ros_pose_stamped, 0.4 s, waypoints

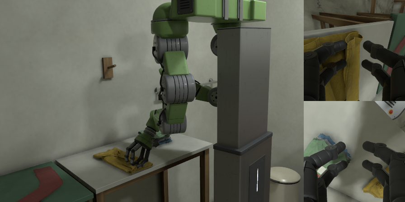R 388 -132 180, 0 0 -100, -56 83 0, 27, tips 18 -21 146, 18 21 146, -18 21 147, -18 -21 147. L 341 187 39, 8 66 -75, 8 74 67, 26, tips 19 21 147, 18 -21 146, -18 -21 146, -18 21 146. Base. Camera -606 999 579, 69 -70 -20, -72 -70 -4
right_pose: {position: {x: 0.3878, y: -0.1317, z: 0.1796}, orientation: {x: 0.292, y: -0.956, z: 0.001, w: 0.001}}
right_gripper: {position: 0.0266}
right_thumb: {thumb_x: 0.0185, thumb_y: -0.0214, thumb_z: 0.1465}
right_index: {index_x: 0.0184, index_y: 0.0213, index_z: 0.1465}
right_middle: {middle_x: -0.0184, middle_y: 0.0214, middle_z: 0.1468}
right_ring: {ring_x: -0.0184, ring_y: -0.0208, ring_z: 0.1469}
left_pose: {position: {x: 0.3413, y: 0.1866, z: 0.0395}, orientation: {x: 0.050, y: 0.933, z: 0.356, w: 0.021}}
left_gripper: {position: 0.0262}
left_thumb: {thumb_x: 0.0185, thumb_y: 0.0212, thumb_z: 0.1467}
left_index: {index_x: 0.0184, index_y: -0.0210, index_z: 0.1463}
left_middle: {middle_x: -0.0184, middle_y: -0.0212, middle_z: 0.1462}
left_ring: {ring_x: -0.0184, ring_y: 0.0212, ring_z: 0.1462}
base: {forward: 0.0000, left: 0.0000, turn_left: 0.000}

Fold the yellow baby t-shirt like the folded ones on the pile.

right_pose: {position: {x: 0.3879, y: -0.1317, z: 0.1796}, orientation: {x: 0.292, y: -0.956, z: 0.001, w: 0.001}}
right_gripper: {position: 0.0265}
right_thumb: {thumb_x: 0.0185, thumb_y: -0.0214, thumb_z: 0.1464}
right_index: {index_x: 0.0184, index_y: 0.0214, index_z: 0.1464}
right_middle: {middle_x: -0.0184, middle_y: 0.0215, middle_z: 0.1468}
right_ring: {ring_x: -0.0184, ring_y: -0.0213, ring_z: 0.1468}
left_pose: {position: {x: 0.3433, y: 0.1599, z: 0.0726}, orientation: {x: 0.051, y: 0.964, z: 0.261, w: 0.015}}
left_gripper: {position: 0.0271}
left_thumb: {thumb_x: 0.0187, thumb_y: 0.0210, thumb_z: 0.1465}
left_index: {index_x: 0.0184, index_y: -0.0217, index_z: 0.1463}
left_middle: {middle_x: -0.0184, middle_y: -0.0207, middle_z: 0.1463}
left_ring: {ring_x: -0.0184, ring_y: 0.0212, ring_z: 0.1472}
